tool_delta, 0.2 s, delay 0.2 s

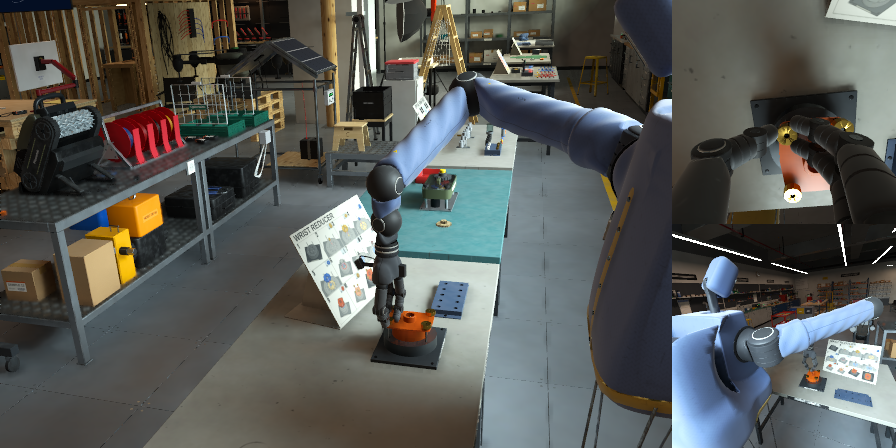R 98 768 1427, 0 100 0, 44 0 90, 14, tips 0 -19 177, 15 16 178, -15 19 178. Base. Camera 871, -2 33 94, 100 5 0

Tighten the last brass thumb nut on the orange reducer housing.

R501500500500500587486t500510496i500495498m500492497 B500500500
